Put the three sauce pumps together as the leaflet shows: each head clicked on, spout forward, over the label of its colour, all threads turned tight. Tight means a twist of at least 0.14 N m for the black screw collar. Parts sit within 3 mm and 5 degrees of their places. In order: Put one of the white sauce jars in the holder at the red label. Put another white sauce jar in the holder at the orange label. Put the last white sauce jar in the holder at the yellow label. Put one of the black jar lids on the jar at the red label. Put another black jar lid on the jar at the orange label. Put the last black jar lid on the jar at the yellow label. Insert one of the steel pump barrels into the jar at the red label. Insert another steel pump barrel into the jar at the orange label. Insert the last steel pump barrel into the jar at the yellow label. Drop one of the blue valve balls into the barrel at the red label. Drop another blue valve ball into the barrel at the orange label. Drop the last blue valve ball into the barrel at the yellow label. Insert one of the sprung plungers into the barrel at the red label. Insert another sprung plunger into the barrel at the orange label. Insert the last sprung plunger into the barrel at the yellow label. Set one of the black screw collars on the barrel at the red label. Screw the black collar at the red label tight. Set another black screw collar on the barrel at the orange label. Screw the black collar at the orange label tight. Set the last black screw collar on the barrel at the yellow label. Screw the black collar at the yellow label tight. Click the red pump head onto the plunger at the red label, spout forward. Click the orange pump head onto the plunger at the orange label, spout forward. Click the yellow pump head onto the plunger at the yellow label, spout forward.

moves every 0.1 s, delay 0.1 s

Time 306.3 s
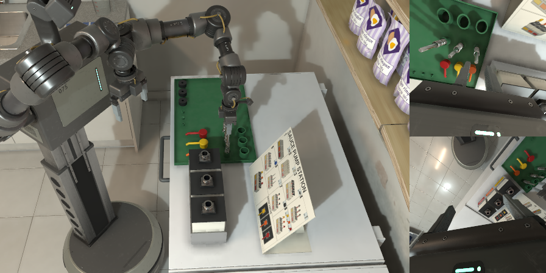C548 R440728483500600500558500581110e407646429 L526816542500600500505500400034e511715592

hold
hold
hold
hold
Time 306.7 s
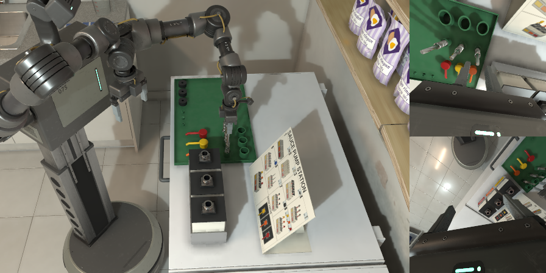C548 R440728482500600500558500581110e407646429 L526816542500600500505500400034e511715593

Re497503501 L500508500
L499518499
L499526499
L500527499
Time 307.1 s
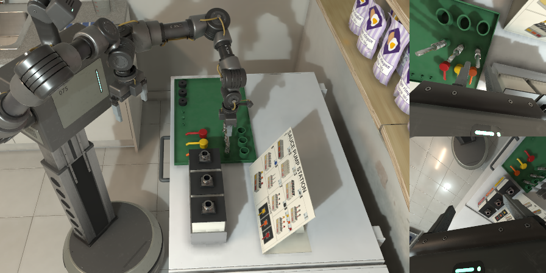C548 R440728483500600500558500581110e406647429 L526821542500600500505500400034e511718592

L500523500
L500515500
L500507500
hold
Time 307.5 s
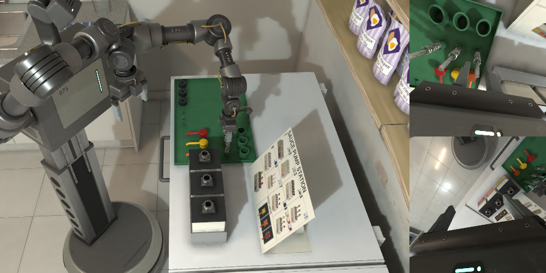C548 R440728482500600500558500581110e406647429 L526829542500600500505500400034e512723589

hold
L499499500500500500473
hold
hold
hold
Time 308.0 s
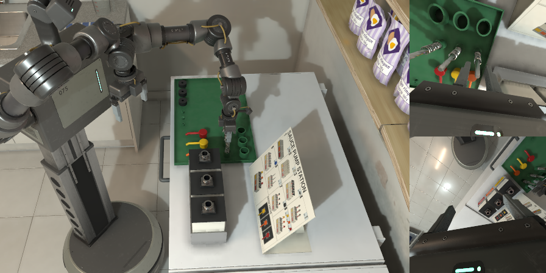C548 R440728482500600500558500581110e406647429 L526829542500600500505500400025e512723589

hold
hold
hold
L500500500500500500497
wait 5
L500487500
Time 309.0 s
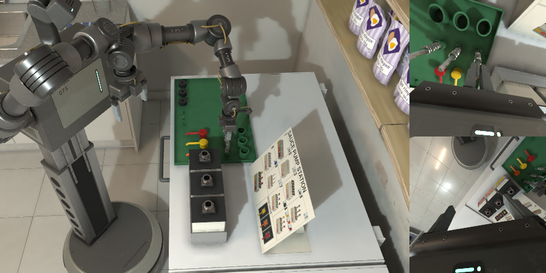C548 R440728482500600500558500581110e406647429 L526829542500600500505500400009e512723589

L500473499
L499458495
L497451491e499473503
L495448482e502470496
